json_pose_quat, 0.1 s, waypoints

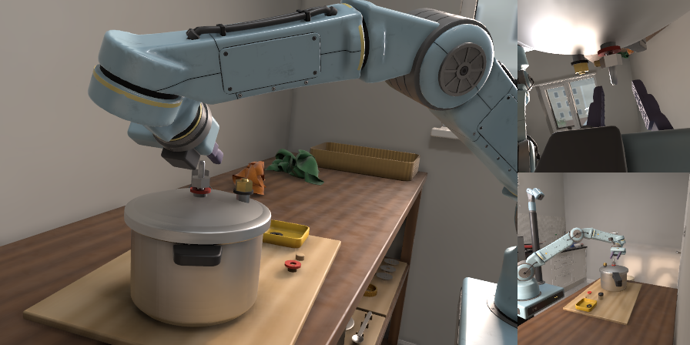R 523 325 224, 7 -86 -50, 100 8 1, 37. Camera 220 852 335, 40 -89 -21, -90 -42 8
{"arm": {"position": [0.523, 0.325, 0.224], "rotation": [0.369, 0.591, 0.634, -0.335], "gripper": 0.037}}

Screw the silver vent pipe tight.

{"arm": {"position": [0.526, 0.317, 0.241], "rotation": [0.311, 0.590, 0.700, -0.255]}}
